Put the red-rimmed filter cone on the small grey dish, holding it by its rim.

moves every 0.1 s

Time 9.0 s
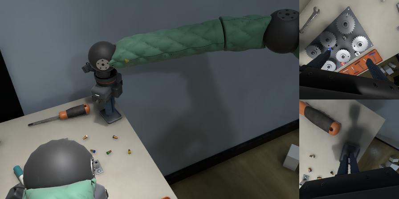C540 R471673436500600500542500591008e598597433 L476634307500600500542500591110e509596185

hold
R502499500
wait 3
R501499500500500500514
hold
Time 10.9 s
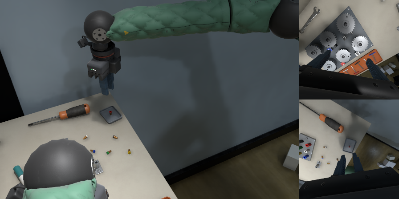C540 R471649435500600500542500591022e599586434 L476634307500600500542500591110e509596185

hold
hold
hold
hold
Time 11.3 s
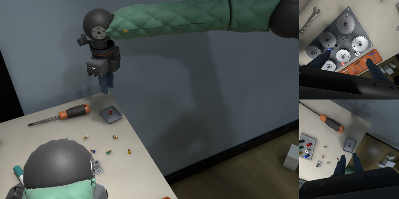C540 R471649435500600500542500591022e599585434 L476635307500600500542500591110e509596185

R502498500
hold
hold
hold
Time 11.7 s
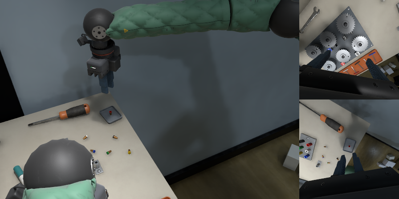C540 R471649435500600500542500591022e600585434 L476634307500600500542500591110e509596185

hold
hold
hold
hold
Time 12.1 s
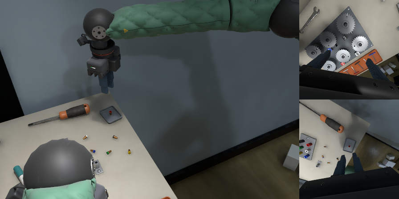C540 R471649435500600500542500591022e600585434 L476634307500600500542500591110e509596185

done
